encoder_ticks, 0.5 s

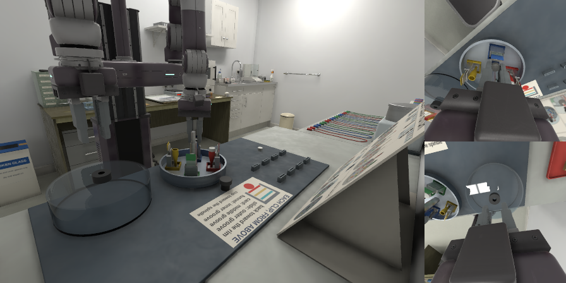R joints 14 17 38 102 0 23 -14, 385 -273 1001, 0 0 -100, 0 -100 0, 28. L joints -31 30 42 95 1 13 164, 351 17 919, 0 0 -100, 72 70 0, 17. Torso joints 823. Base. Camera 815 -388 1129, -65 68 -34, 71 70 3
2211,2239,2484,3205,2043,2313,1892,28,1700,2390,2531,3124,2054,2194,3918,17,823,0,0,2048

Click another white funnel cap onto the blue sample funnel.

2211,2239,2484,3205,2043,2312,1891,28,1701,2396,2533,3122,2054,2189,3918,28,823,0,0,2048
